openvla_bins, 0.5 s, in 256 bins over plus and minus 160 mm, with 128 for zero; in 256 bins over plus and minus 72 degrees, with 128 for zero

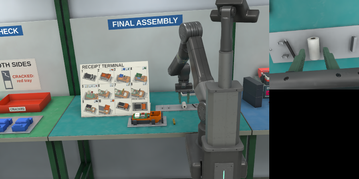R 329 76 1945, 8 93 36, -99 5 9, 41. Base. Camera 840, -7 -93 -36

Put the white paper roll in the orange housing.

130 141 133 128 128 128 95 128 128 128
